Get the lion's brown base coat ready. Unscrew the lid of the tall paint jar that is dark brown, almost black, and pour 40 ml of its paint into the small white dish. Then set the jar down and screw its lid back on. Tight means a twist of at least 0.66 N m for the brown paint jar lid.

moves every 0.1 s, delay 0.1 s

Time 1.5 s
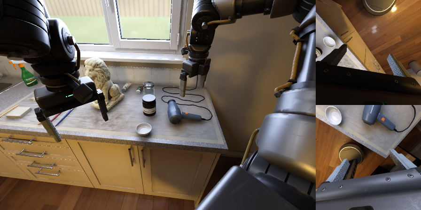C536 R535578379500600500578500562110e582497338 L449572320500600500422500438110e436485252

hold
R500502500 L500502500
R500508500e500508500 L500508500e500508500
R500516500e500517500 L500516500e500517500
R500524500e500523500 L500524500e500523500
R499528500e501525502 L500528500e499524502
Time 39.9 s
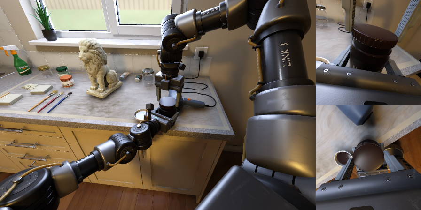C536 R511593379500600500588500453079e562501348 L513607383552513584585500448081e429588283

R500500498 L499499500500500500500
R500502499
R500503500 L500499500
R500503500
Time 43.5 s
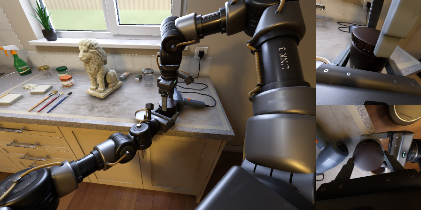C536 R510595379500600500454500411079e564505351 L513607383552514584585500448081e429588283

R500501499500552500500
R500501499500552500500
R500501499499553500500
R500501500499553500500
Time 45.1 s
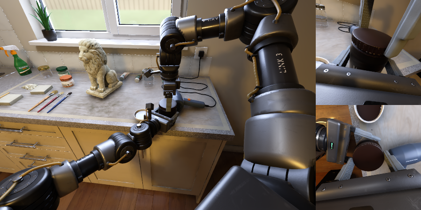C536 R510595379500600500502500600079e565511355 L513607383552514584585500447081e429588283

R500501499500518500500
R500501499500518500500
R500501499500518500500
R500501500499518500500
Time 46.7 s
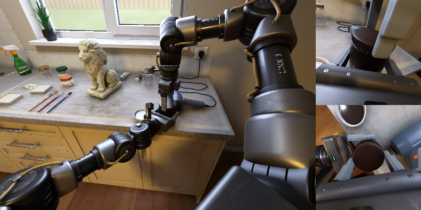C536 R510595379500600500539500592079e566511355 L513607383553514584585500447081e429588283

L500499499
hold
hold
hold
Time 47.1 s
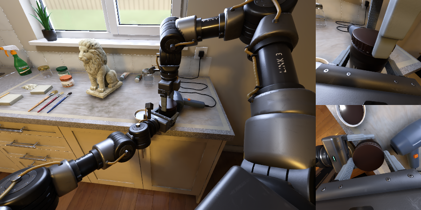C536 R510595379500600500540500591079e565510355 L513607383554514583584500445081e429587283

hold
hold
hold
hold
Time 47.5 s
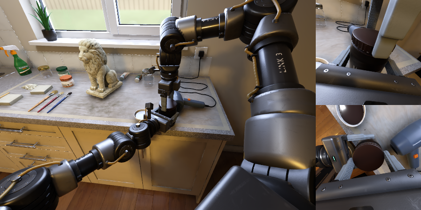C536 R510595379500600500540500592079e565510354 L513607383554514583584500445081e428587283

hold
R500500499500499500515 L500500499500500500529
hold
hold
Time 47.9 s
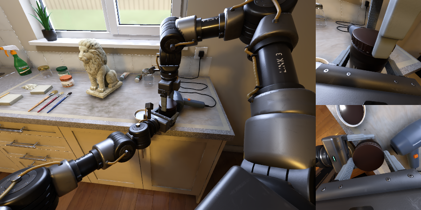C536 R510596379500600500540500592079e565510354 L513607383554514583584500446081e429587283

hold
hold
hold
hold
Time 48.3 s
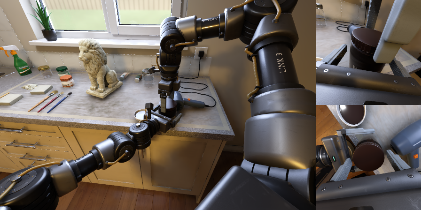C536 R510596379500600500540500592094e565511355 L513607383554514583584500445110e428588283

hold
L499499498
L496498494
L491497486
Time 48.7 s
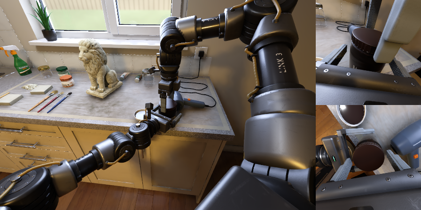C536 R510596379500600500540500592094e565511355 L513607383554514583584500445110e428588283

L485494476
R499499499501500501500 L479493467501500500500
R499499499502500504500 L477491461
R500500500504500508500 L476492459
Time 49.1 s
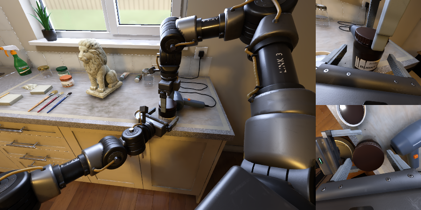C536 R510596379500600500540500592094e566511354 L508605374554514583584500446110e417588280

R501500500506500514500 L477491461
R500500500508500518500 L480493465
R500500500508500519500 L486495474
R500500500508500518500 L491497484
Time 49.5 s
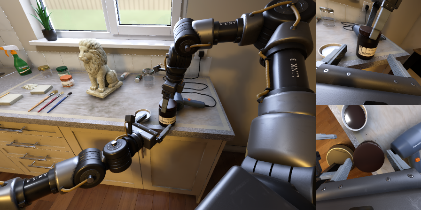C536 R510596379483598508540499592094e580516353 L498602358554514583584500446110e402588274

R500499500506500515500 L496498493
R500499500504500510500 L498499498
R499499500502500505500
R499500500
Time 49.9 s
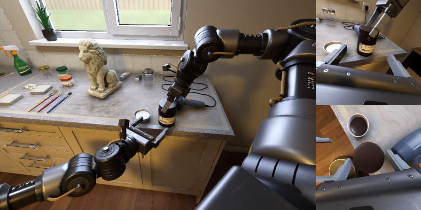C536 R510595379463591517540500592094e594526350 L496601354554514583584500446110e397587272

hold
R500500500500500500460
R501500500500500500460
R501500500500500500460
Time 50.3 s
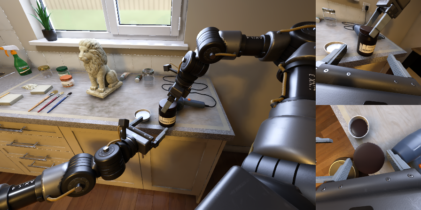C536 R510595379462591517540499592093e596527350 L496601354554514583584500445110e398587272

R500500499500500500490 L500500500
R500499499500500500490
R500495499500500500490
R500489500
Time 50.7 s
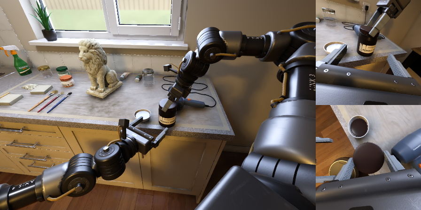C536 R510595379461591517540499592079e596527350 L496601354554514583584500445110e398587272

R499479500
R499474499
R499477499
R500485499
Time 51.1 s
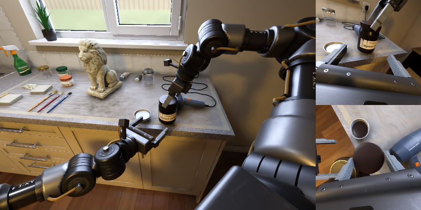C536 R510589379462591517540500592079e596524348 L496601354554514583584500445110e398587272

R500493500
hold
hold
hold
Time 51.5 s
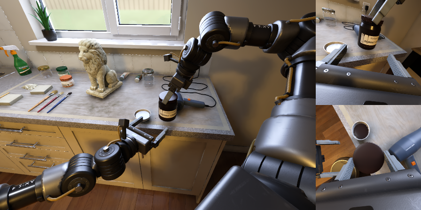C536 R510585379462591517540499592079e595522348 L496601354554514583584500445110e398587272

hold
hold
R495497503
R489495509e488496505
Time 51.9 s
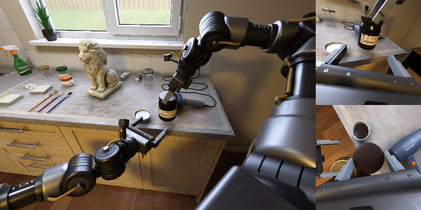C536 R510585379462591517540499592079e595522348 L496601354554514583584500445110e398587272

R478491517
R470490525
R465489533
R467492538
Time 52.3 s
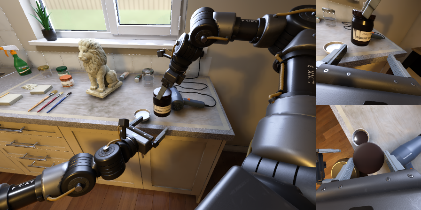C536 R502583386462591517540500592079e586518351 L496601354554514583584500446110e397587272

R470495543
R475499546
R481503548
R486506548
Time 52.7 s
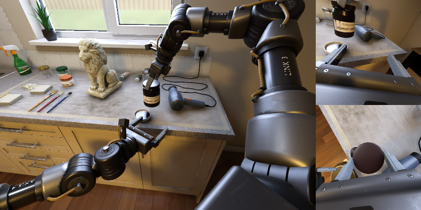C536 R490581403462591516539500592079e569514355 L496601354554514583584500446110e398587272

R492510548
R496514544
R500518533
R501521522
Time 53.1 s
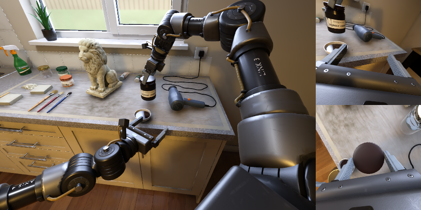C536 R486586422461591516539500592079e554517360 L496601354554514583584500446110e398587272

R501519511
R501516504
R501510500
R501504498
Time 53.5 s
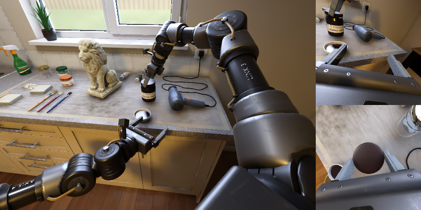C536 R486594428462591517540499592079e549523363 L496601354554514583584500445110e398587271

hold
R500500499
hold
hold
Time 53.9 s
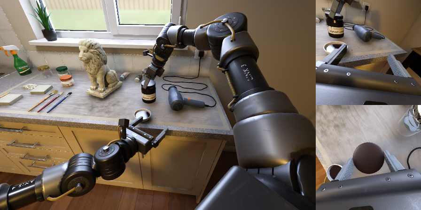C536 R486595428461591517540499592079e550524363 L496601354554514583584500445110e398587272

R500499500
hold
hold
hold
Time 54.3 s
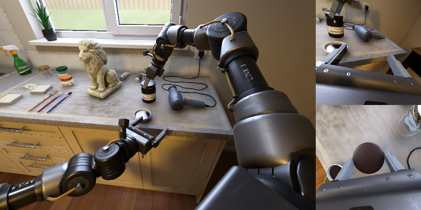C536 R486595428461591517540500592079e550524363 L496601354554514583584500445110e398587272

hold
hold
hold
hold
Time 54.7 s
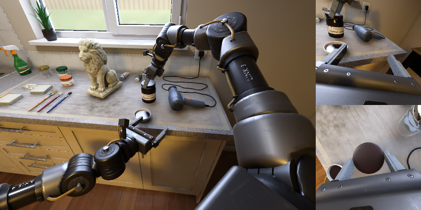C536 R486595428461591517540499592079e550524363 L496601354554514583584500445110e398587272

hold
R500500500500500500521
hold
hold
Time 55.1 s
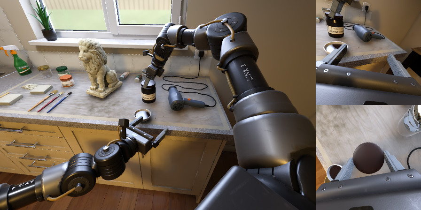C536 R486595428461591517540500592079e550524363 L496601354554514583584500445110e398587272

hold
R501497499500500500510
R503492498
R507482496499500500500
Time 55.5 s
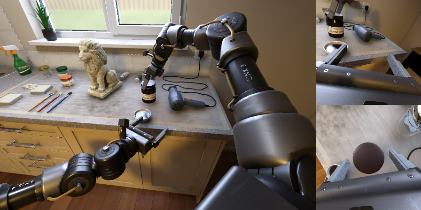C536 R486595428461591517540500592110e550524363 L496601354554514583584500445110e398587272

R512468494
R516457492
R517452491
R516455493
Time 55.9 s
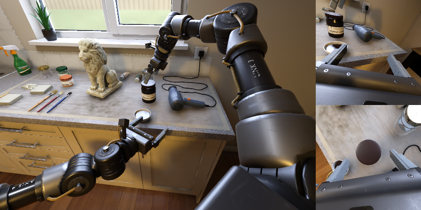C536 R490584426461591516540500592110e553517360 L496601354554514583584500445110e398587272

R511468495
R507481497
R503493499
R501498500
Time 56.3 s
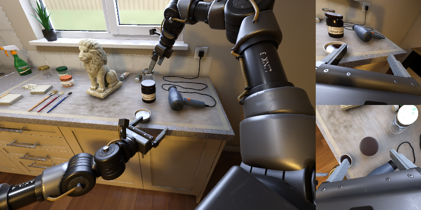C536 R495570424461591516540500592110e556510356 L496601354554514583584500445110e398587272

hold
hold
hold
hold
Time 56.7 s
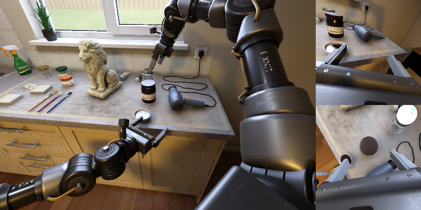C536 R496569424461591516540500592110e555509356 L496601354554514583584500445110e398587272

hold
hold
hold
hold
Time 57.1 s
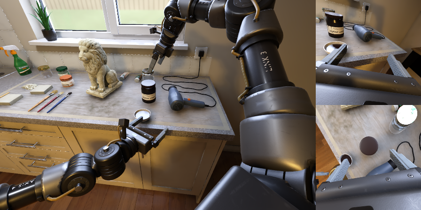C536 R496569424461591516540500592110e555509356 L496601354554514583584500445110e398587272

hold
hold
hold
hold
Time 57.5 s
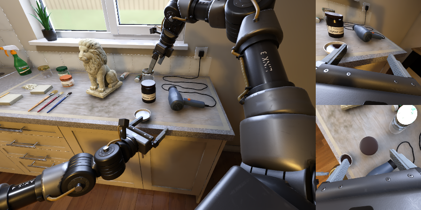C536 R496569424462591516540500592110e555509356 L496601354554514583584500445110e398587272

hold
hold
hold
hold
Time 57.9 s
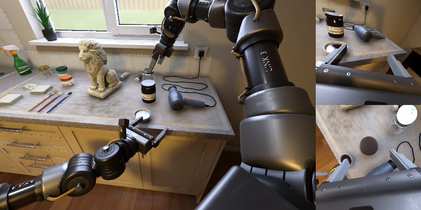C536 R496569424462591516540500592110e555509356 L496601354554514583584500445110e398587272

hold
hold
hold
hold
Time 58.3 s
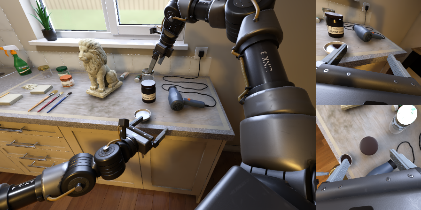C536 R496569424461591516540500592110e555509356 L496601354554514583584500445110e398587272

hold
hold
hold
hold
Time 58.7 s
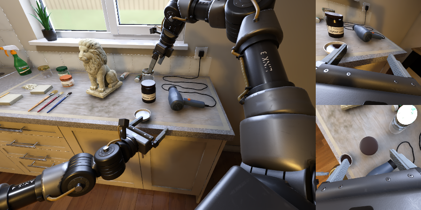C536 R496569424461591516540500592110e555509356 L496601354554514583584500445110e398587272

done
